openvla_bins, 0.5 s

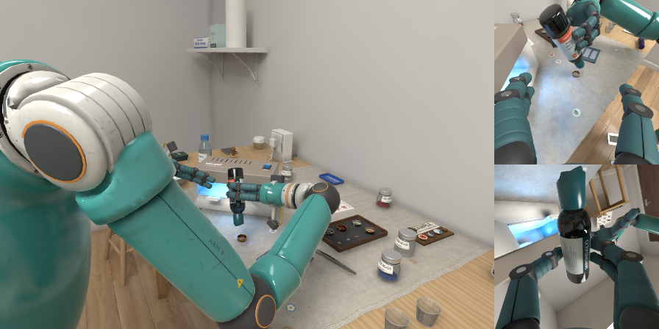R -23 66 811, -80 -4 60, -60 -7 -80, 35, tips 0 -27 146, 12 25 147, -12 26 147. L -135 73 829, 82 55 -12, -33 31 -89, 126, tips 0 76 145, 12 -74 147, -12 -74 147. Base. Camera 1226, 1 -94 -33

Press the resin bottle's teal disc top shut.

129 133 131 169 130 97 42 128 128 128 128 128 128 128 128 128 128 128 128 128 128 128 255 128 128 128 128 128 128 128 128 128 128 128 128
